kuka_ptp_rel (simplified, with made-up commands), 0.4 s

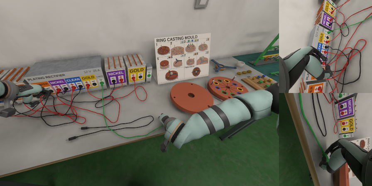R joints 92 52 -104 131 55 -100 109, 450 -141 9, 22 -41 -88, 88 47 0, 1, tips 15 29 89, 15 48 91, 6 38 53. L joints 87 113 -82 124 87 -49 30, 473 415 161, 11 27 -96, -93 36 0, 8, tips 15 -25 90, 15 -55 91, 6 -36 62. Torso joints 187. Base. Head 0 34. Camera 184 1 507, 70 0 -72, 0 -100 0

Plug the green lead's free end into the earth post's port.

R: PTP_REL {A1 5.53, A2 12.74, A3 1.26, A4 5.74, A5 -0.88, A6 11.64, A7 -14.22}
R: GRIP(0.0)
R: SET_thumb({thumb_x -1.4, thumb_y -7.9, thumb_z 8.0})
R: SET_index({index_x -1.4, index_y 6.9, index_z 7.4})
R: SET_middle({middle_x 0.0, middle_y 0.4, middle_z -1.5})
L: PTP_REL {A1 -0.05, A2 -0.07, A3 -0.04, A4 0.10, A5 -0.23, A6 -0.02, A7 0.24}
L: GRIP(8.1)
